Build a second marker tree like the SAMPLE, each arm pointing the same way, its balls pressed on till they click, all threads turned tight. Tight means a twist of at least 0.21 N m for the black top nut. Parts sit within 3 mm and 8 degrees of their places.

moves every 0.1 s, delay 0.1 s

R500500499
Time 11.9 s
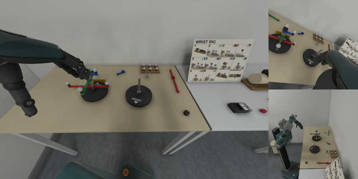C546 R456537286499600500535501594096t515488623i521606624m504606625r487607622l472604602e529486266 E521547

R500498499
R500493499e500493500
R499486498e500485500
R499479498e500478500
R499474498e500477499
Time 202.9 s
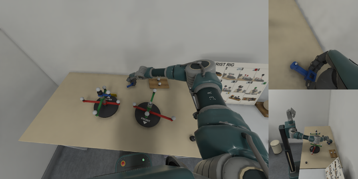C552 R497652385500600500448500585020t516529624i524564625m507564626r491541558l479540552e565565318 E492552

R490453482500512500500r499501499l500501499
R486447477500516500500
R485444475500518500500e503471499
R485442473500519500500r500501499e498469500
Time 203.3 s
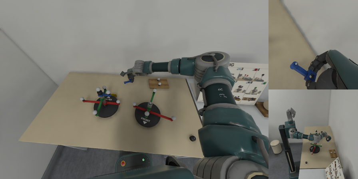C552 R493633379500600500463500593020t516529624i524564625m507564626r490542557l478541551e569556318 E492552

R485442472499520500500e492469501
R485442471499521500500e488468501
R485443470499521500500
R486449471500520499500
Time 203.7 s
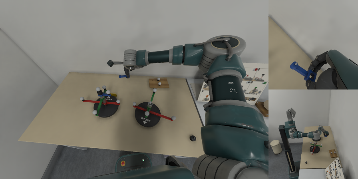C552 R487610368499600500490499600020t516529624i524564625m507564626r490542556l478542551e567543318 E492552

R488459473499519499500
R491477478499515499500
R494493484499511500500
R496501491
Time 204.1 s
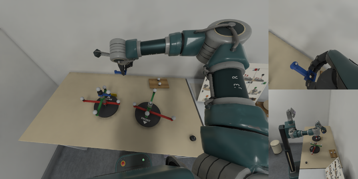C552 R484596359500600500514500599020t516529624i524564625m507564626r490542556l478542551e561533318 E492552

R498501496500502500500
hold
hold
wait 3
R498500499
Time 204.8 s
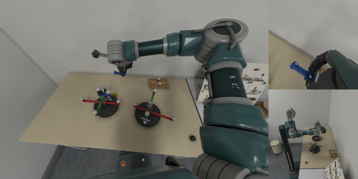C552 R483597358499600500517500599020t516529624i524564625m507564626r490542556l478542551e559533318 E492552

hold
Rt503525491m498486494r500501500
hold
hold
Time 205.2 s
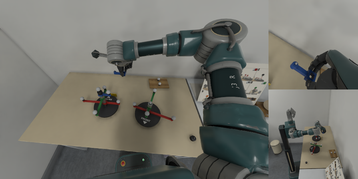C552 R483597358499600500517500599020t516529624i524564625m506564626r490543556l478542551e559533318 E492552

B496500497
B486498490
B471495480
R501497495500500500500 B455492470
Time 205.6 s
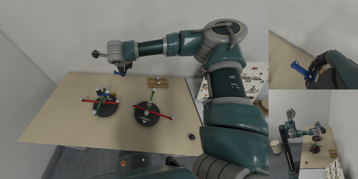C552 R483597357500600500517500599020t516529624i524564625m506563626r490543556l478542551e559533318 E492552

R502497494 B444490462
B438490457
B438490456
B442491460
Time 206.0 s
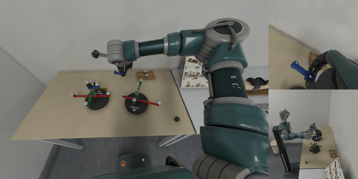C552 R483596357499600500517500599020t516529624i524564625m506563626r490543556l478542551e556533322 E492552

B451492467
B464494476
B480497486
Rt501525491m500487494
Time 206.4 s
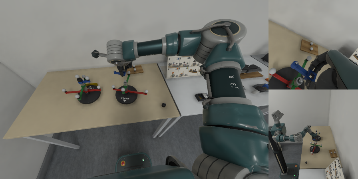C552 R482597359499600500517500599020t516529624i524564625m506563626r490543556l478542551e557534322 E492552

hold
hold
hold
hold
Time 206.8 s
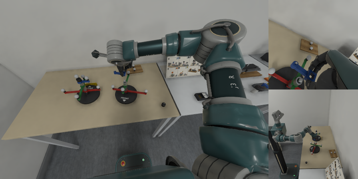C552 R483597358500600499517501599020t516529624i524564625m506563625r490543556l478542551e559533318 E492552

hold
hold
hold
hold
